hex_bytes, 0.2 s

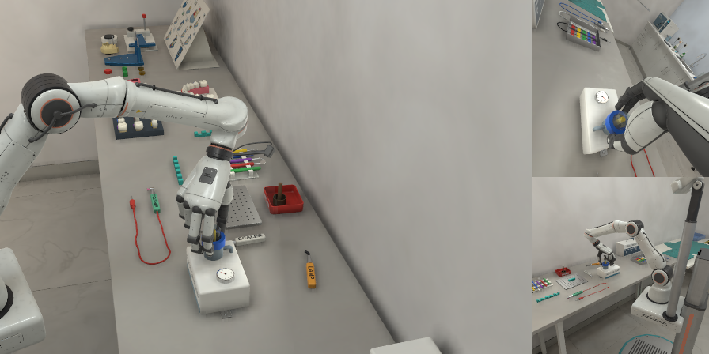R -97 905 1186, 0 100 1, -38 1 -93, 62, tips 21 25 177, 34 108 178, 9 108 178, -14 57 89, -31 56 80. Base. Camera 1028, 2 52 85, 100 -3 0

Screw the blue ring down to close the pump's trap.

7FD7FA7FC8018012FF8B58008008008008008008008008008017FF8208027FF80D800800800
